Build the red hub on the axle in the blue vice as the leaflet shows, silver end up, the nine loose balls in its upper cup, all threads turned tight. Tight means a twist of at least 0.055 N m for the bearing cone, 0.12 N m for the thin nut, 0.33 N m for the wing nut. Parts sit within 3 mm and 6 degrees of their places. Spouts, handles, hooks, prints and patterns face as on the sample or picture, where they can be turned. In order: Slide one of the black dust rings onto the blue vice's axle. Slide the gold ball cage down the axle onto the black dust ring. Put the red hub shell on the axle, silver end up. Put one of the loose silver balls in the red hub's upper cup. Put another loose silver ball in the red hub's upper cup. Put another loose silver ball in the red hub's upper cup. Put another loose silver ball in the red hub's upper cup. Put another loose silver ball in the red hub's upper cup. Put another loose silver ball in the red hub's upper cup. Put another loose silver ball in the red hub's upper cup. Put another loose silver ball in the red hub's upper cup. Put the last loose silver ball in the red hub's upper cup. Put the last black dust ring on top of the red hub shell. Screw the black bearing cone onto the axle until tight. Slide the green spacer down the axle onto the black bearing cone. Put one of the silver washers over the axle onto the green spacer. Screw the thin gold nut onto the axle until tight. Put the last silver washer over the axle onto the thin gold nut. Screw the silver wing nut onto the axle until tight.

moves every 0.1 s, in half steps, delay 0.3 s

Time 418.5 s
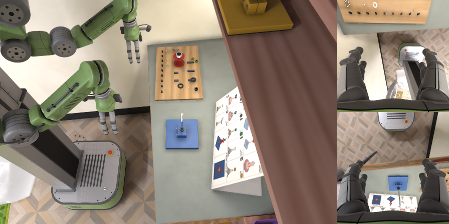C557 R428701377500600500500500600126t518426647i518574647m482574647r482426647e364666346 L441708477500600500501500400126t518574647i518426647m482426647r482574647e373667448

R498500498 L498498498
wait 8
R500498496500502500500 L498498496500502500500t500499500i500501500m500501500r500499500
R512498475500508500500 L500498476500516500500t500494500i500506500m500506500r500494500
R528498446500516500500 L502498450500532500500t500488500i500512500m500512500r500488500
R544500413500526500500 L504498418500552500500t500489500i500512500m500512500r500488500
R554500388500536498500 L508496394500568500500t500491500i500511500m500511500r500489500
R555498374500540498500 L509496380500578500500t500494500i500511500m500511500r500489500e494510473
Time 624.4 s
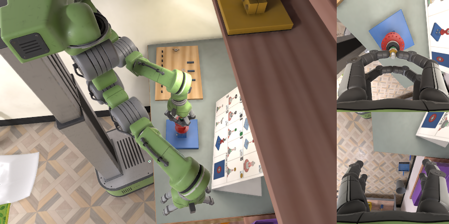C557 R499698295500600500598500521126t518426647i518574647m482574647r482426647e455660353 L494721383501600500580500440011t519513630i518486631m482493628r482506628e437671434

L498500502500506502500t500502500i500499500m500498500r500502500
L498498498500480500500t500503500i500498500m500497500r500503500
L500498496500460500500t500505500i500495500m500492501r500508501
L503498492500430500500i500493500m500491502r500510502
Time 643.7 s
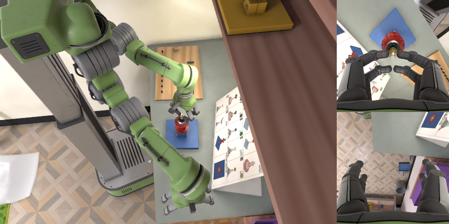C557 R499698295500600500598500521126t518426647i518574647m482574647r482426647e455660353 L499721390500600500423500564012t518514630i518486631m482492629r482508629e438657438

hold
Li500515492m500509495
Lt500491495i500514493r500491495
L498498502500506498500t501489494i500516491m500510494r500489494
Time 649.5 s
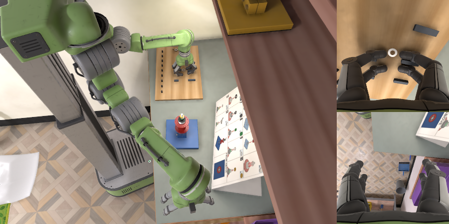C557 R499698295500600500598500521126t518426647i518574647m482574647r482426647e455660353 L502761484500600500597500524024t518520630i518480630m482481630r482519630e425691476

hold
Lt500496500m500504500r500495500
Li500504501m500504501
Lt500498501
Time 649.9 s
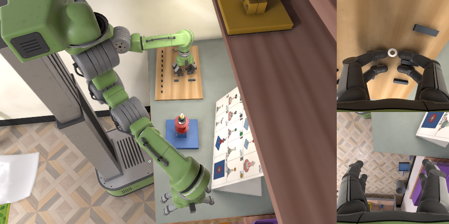C557 R499698295500600500598500521126t518426647i518574647m482574647r482426647e455660353 L502761484500600500597500524018t518516630i518483630m482483630r482517630e425692476

Lt500501499i500503499m500501499r500498499
Lt500499498i500505497m500503498r500496498
hold
Lt500496498i500505498m500504498r500496498
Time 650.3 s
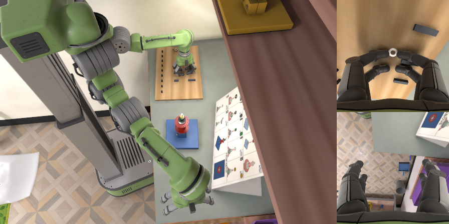C557 R499698295500600500598500521126t518426647i518574647m482574647r482426647e455660353 L502761484500600500597500524013t518514631i518485631m482487631r482513630e425692476

Lt500496499m500503499r500497499
hold
hold
L498496502
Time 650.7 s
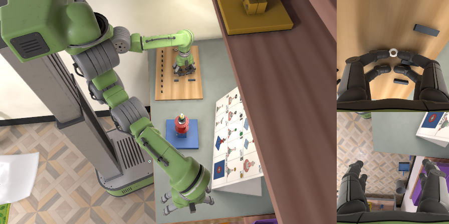C557 R499698295500600500598500521126t518426647i518574647m482574647r482426647e455660353 L502762484500600500597500524014t518515630i518486630m482490628r482509628e425692476

L498490502
L498486500
L496486500
hold
L498496502
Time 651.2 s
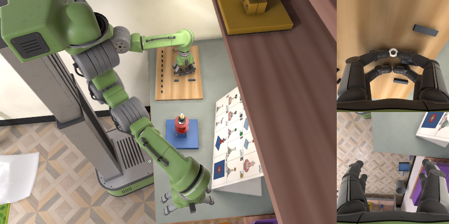C557 R499698295500600500598500521126t518426647i518574647m482574647r482426647e455660353 L502761484500600500597500524013t518515630i518486630m482491628r482507628e425691476

hold
hold
L499482490
L498460476
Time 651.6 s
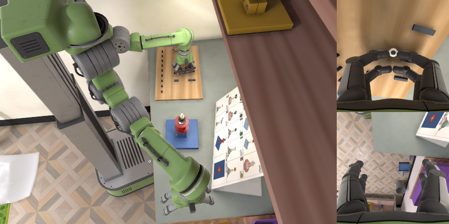C557 R499698295500600500598500521126t518426647i518574647m482574647r482426647e455660353 L502759484500600500597500524013t518515630i518486630m482491628r482507628e425691476

L496438448500500500500
L494428423
L493422405
L493424397
L494430393
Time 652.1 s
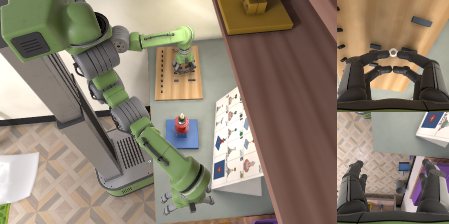C557 R499698295500600500598500521126t518426647i518574647m482574647r482426647e455660353 L502754480500600500597500524013t518515631i518486630m482491628r482507628e424689474

L494434389
L494436387
L494438385
L492442385
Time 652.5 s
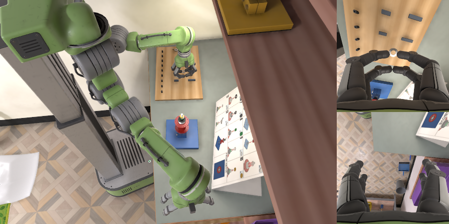C557 R499698295500600500598500521126t518426647i518574647m482574647r482426647e455660353 L501736457501600500597499524013t518515631i518486630m482491628r482507628e425683468

L492448383
L493454381
L493458379
L493468379
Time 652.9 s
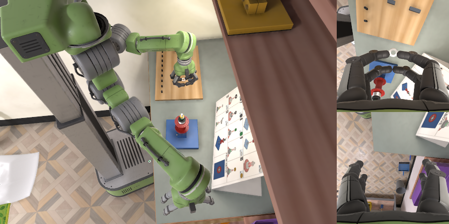C557 R499698295500600500598500521126t518426647i518574647m482574647r482426647e455660353 L500723432500600500597500524013t518515631i518486630m482491628r482507628e429675459

L493476377
L493484377
L492492383
L495500407
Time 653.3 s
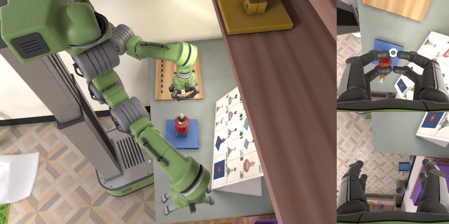C557 R499698295500600500598500521126t518426647i518574647m482574647r482426647e455660353 L499715406500600501597500524013t518515631i518486630m482491628r482507628e435666447

L497502438
L496502472
hold
Le504514496
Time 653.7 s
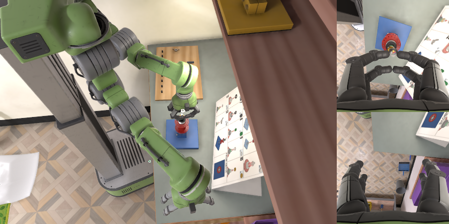C557 R499698295500600500598500521126t518426647i518574647m482574647r482426647e455660353 L498713382500600501597500524013t518515631i518486630m482491628r482507628e440659432

hold
hold
L495502514
L492506523
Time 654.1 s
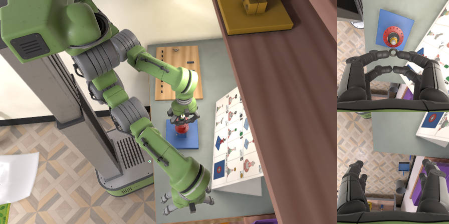C557 R499698295500600500598500521126t518426647i518574647m482574647r482426647e455660353 L498713378500600500597500524013t518515631i518486630m482491628r482507628e441658430

L492510522
L495510512
L496512506
L496514502
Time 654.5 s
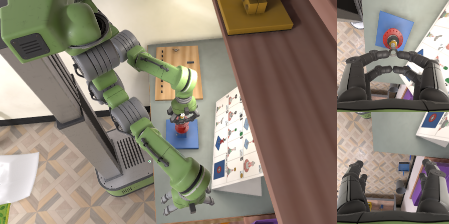C557 R499698295500600500598500521126t518426647i518574647m482574647r482426647e455660353 L498714381500600500597500524013t518515631i518486630m482491628r482507628e440660432

L498518500
L498520500i500504498
L498512502t500499499i500502499
Lt500501500i500499500m500499500r500501500
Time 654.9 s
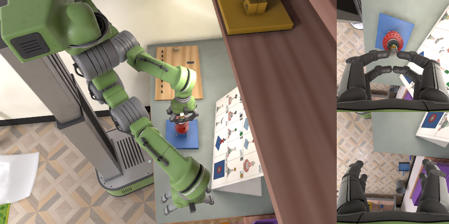C557 R499698295500600500598500521126t518426647i518574647m482574647r482426647e455660353 L497717382500600500597500524013t518515631i518486630m482491628r482507628e439662433

Lt500502500i500498500m500498500r500502500
Lt500503500i500497500m500497500r500503500
Lt500506500i500494500m500492501r500509501e504506494
Li500494500m500490502r500511502
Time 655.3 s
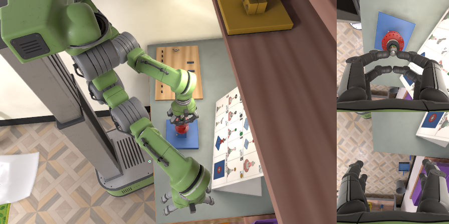C557 R499698295500600500598500521126t518426647i518574647m482574647r482426647e455660353 L498720382500600500597500524013t518514630i518486630m482491628r482508628e439663433

Lr500510502
hold
Lm500497501r500503501
hold
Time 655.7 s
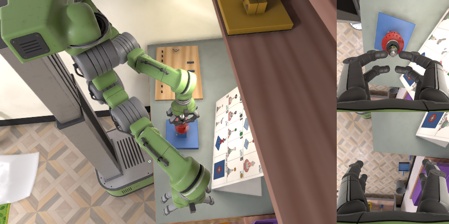C557 R499698295500600500598500521126t518426647i518574647m482574647r482426647e455660353 L498720382500600500597500524021t518519630i518482630m482486629r482513628e439664433

hold
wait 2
L496474502t500494500i500505500m500505500r500496500
L496454506500498500500
L496458526500494500500m500505500r500496500
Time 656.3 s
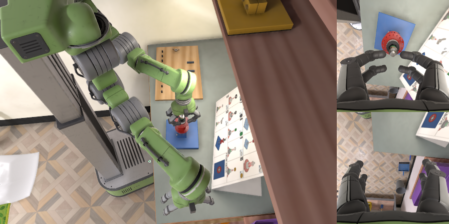C557 R499698295500600500598500521126t518426647i518574647m482574647r482426647e455660353 L498720382500600500597500524027t518521630i518479630m482479630r482521630e439664433

L494478556500490500500t500500499i500501499m500502499
L493496592500484500500t500499499i500504498m500504498r500496498
L494510616502480500500t500503500i500501500m500501500r500500501
L493518630502476502500t501500500i500503499m500503499r500497499
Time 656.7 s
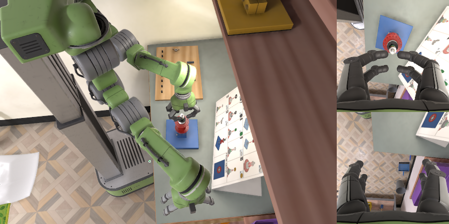C557 R499698295500600500598500521126t518426647i518574647m482574647r482426647e455660353 L497713385500600500596500526016t518515630i518483630m482484630r482517630e439661434

L490522632500472502500t500500501i500500501m500499501r500501501
L491524630500470500500t500498500i500502500m500502500r500498499
L493528630502468500500t500499501i500499501m500498501r500501501
L493530630502468500500
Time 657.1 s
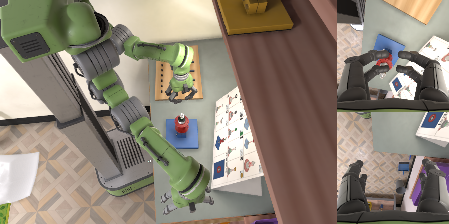C557 R499698295500600500598500521126t518426647i518574647m482574647r482426647e455660353 L496715410500600499591500541016t519517630i518485629m482486629r482515630e432667448

L493534630502466502500
L493536630502466502500
L493538628502466500500
L491540628502466500500
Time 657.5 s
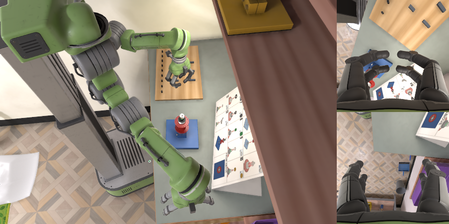C557 R499698295500600500598500521126t518426647i518574647m482574647r482426647e455660353 L495721437501600499579500561015t519516631i518485630m482485630r482515630e424672461

L491540626502466500500
L493542624502466500500
L493544624502466500500
L493544624502468498500
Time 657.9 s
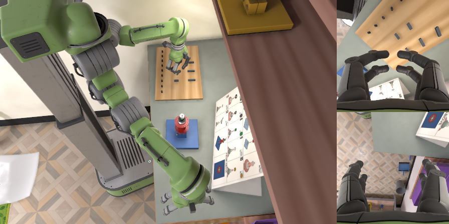C557 R499698295500600500598500521126t518426647i518574647m482574647r482426647e455660353 L494728461500600499563501577015t519516631i518485630m482484630r482515631e418677470

L493544624502470498500
L493546624502472498500
L493546624502472500500
L493546622502476500500
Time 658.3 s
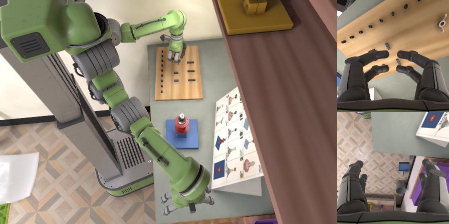C557 R499698295500600500598500521126t518426647i518574647m482574647r482426647e455660353 L492737487500600499543501590015t519516631i518485630m482484630r482515631e416681476

L494544616504480498500
L493536592504486498500
L495524562502492498500
L498512532
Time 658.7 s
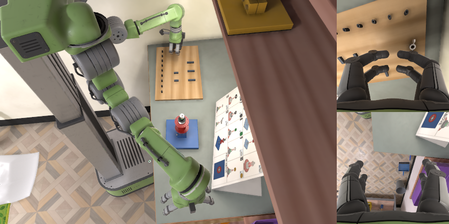C557 R499698295500600500598500521126t518426647i518574647m482574647r482426647e455660353 L491749516499600499522501598015t519516631i518485630m482484630r482515631e420683484

hold
hold
hold
hold
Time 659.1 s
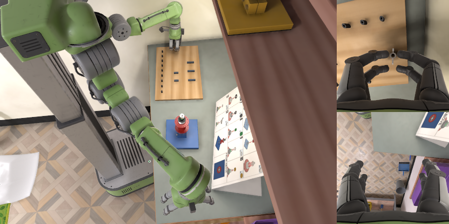C557 R499698295500600500598500521126t518426647i518574647m482574647r482426647e455660352 L490754528500600499517501599015t519516631i518485630m482484630r482515631e423684490

hold
Le504516502
L500500500
hold
hold
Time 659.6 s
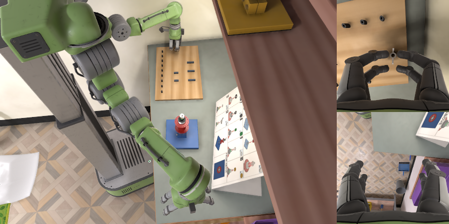C557 R499698295500600500598500521126t518426647i518574647m482574647r482426647e455660352 L490753527500600500517500599015t519516631i518485630m482484630r482515631e423685490

hold
L498514502
L498530502t500497500i500502500m500502500r500497500
L498532500t500495500i500504500m500505500r500495500
L498522500t500495500r500495500
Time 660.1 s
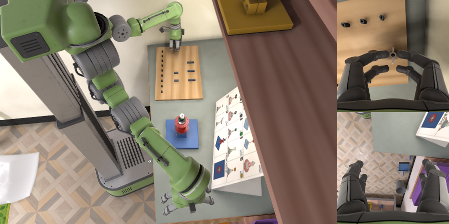C557 R499698295500600500598500521126t518426647i518574647m482574647r482426647e455660352 L490753527500600500517500599015t519516631i518485630m482484630r482515631e423686489

Lt500496500i500505500m500505500r500495500e502512500
L496502502t500497500i500505500m500505500r500495500
Lt500497500m500505500r500495500
Lt500496500i500505500m500505500r500495500
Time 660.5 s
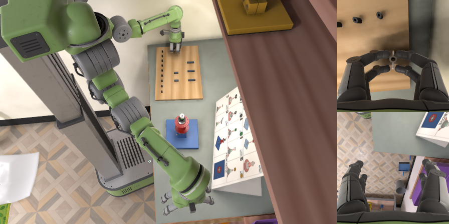C557 R499698295500600500598500521126t518426647i518574647m482574647r482426647e455660352 L490759527500600500517500599008t519511631i518488630m482488630r482512631e424687490

Lt500500499i500501500m500501499r500499499
L498500500t500499498i500504498m500504497r500496497
Lt500497496i500507495m500507495r500493494
Lt500495497i500508495m500508495r500491495
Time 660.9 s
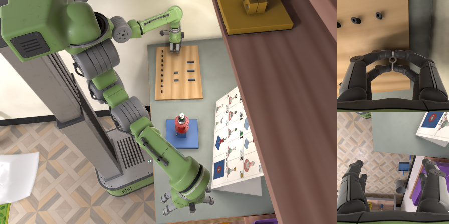C557 R499698295500600500598500521126t518426647i518574647m482574647r482426647e455660352 L490760527500600500517500599000t519508631i518492631m482492631r482508632e423688490

L499492490i500506496
L498480472t500496498r500492496
L498468440500486500500
L497458404500462500500
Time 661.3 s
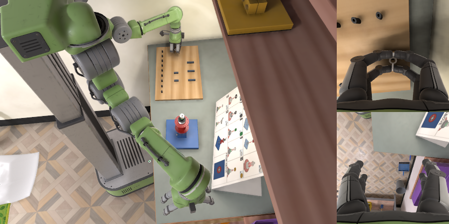C557 R499698295500600500598500521126t518426647i518574647m482574647r482426647e455660352 L490760527500600500517500599000t519508630i518493630m482492630r482507630e423688490

L497452379500440500500
L498450369498428500500
L498452367498418500500
L498454367498410500500
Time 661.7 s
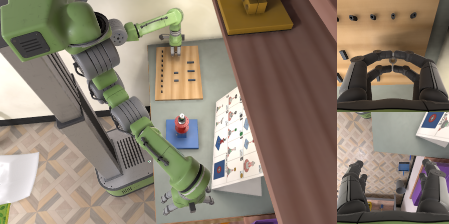C557 R499698295500600500598500521126t518426647i518574647m482574647r482426647e455660352 L490752512500600501499499600000t519508630i518493630m482492630r482507630e419687484

L498456367496406500500
L498454365496402500500
L498454365496398502500e508468473
L498454365496396500500e516480471
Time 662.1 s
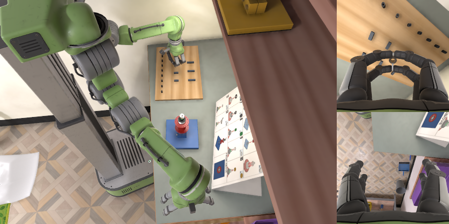C557 R499698295500600500598500521126t518426647i518574647m482574647r482426647e455660353 L490743487501600502449499586000t519508630i518493630m482492630r482507630e413682476

L498456365498396500500e520486467
L498456365498396500500e529484464
L498456365496398500500e533476458
L498454365496400500500e536474450
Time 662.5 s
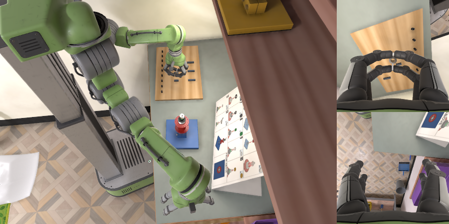C557 R499698295500600500598500521126t518426647i518574647m482574647r482426647e455660353 L490733455500600501402500520000t519508630i518493630m482492630r482507630e414676470

L498454365498404500500e540466445
L498456365498410500500
L496454363498418500500
L496456367498426500500
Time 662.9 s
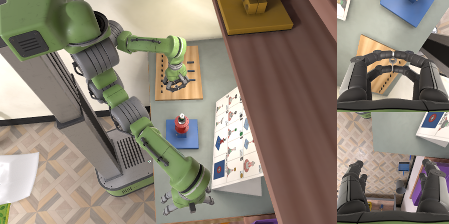C557 R499698295500600500598500521126t518426647i518574647m482574647r482426647e455660353 L491724427500600501414500449000t519508630i518493630m482492630r482507630e420671461

L496460383498442498500
L496468413498462498500e524472448
L498480448496480500500e516490467
L497490480
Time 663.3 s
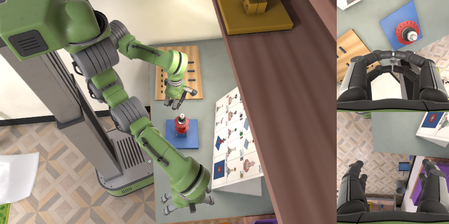C557 R499698295500600500598500521126t518426647i518574647m482574647r482426647e455660353 L491715398499600501456501410000t519508630i518493630m482492630r482507630e429660447

hold
hold
hold
hold
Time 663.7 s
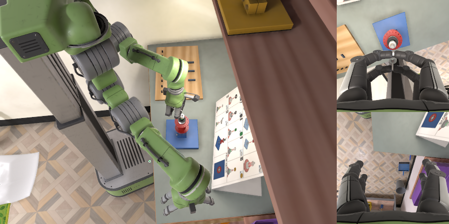C557 R499698295500600500598500521126t518426647i518574647m482574647r482426647e455660353 L491711388500600500468500405000t519508630i518493630m482492630r482507630e433656439

L510502495
L523502492
L525504492
L520506495500500498500
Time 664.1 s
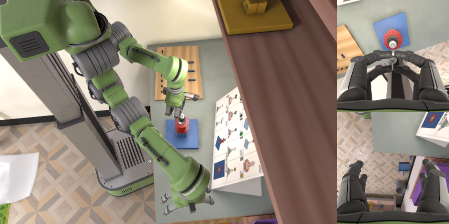C557 R499698295500600500598500521126t518426647i518574647m482574647r482426647e455660353 L491711388500600500468500405000t519508630i518493630m482492630r482507630e433656439

L510508499
L502508500
L496508502
L496512502
